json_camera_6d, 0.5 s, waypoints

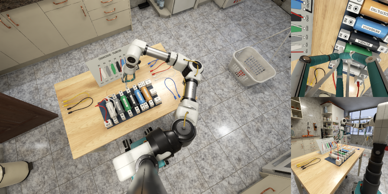R -143 -123 989, -26 38 89, 24 92 -32, 2, tips 0 -7 200, 5 2 200, -8 5 201. Base. Camera 1122, 0 -36 -93
{"arm": {"position": [-0.143, -0.123, 0.989], "rotation": [0.937, -0.128, 0.324, 0.236, 0.918, -0.320], "gripper": 0.002, "thumb": [0.000, -0.007, 0.200], "index": [0.005, 0.002, 0.200], "middle": [-0.008, 0.005, 0.201]}, "base": [0.000, 0.000, 0.000]}

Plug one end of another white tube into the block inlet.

{"arm": {"position": [-0.107, -0.048, 0.923], "rotation": [0.988, 0.089, 0.128, -0.033, 0.922, -0.385], "gripper": 0.022, "thumb": [0.000, 0.013, 0.192], "index": [-0.017, -0.010, 0.189], "middle": [0.017, -0.010, 0.189]}, "base": [0.000, 0.000, 0.000]}
